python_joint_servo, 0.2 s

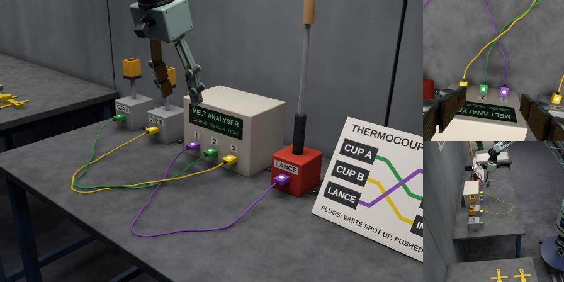R joints 64 37 94 12 36 -38, 454 -783 234, 21 -16 -96, 59 81 0, 100. Torso joints 167. Base. Camera -662 -993 585, 91 11 -39, 11 -99 0
arm.servo_j([1.123, 0.647, 1.643, 0.215, 0.627, -0.656])
arm.gripper.move(0.100)
torso.move(0.167)
base.move(0.000, 0.000, 0.000)

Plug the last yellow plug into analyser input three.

finish()
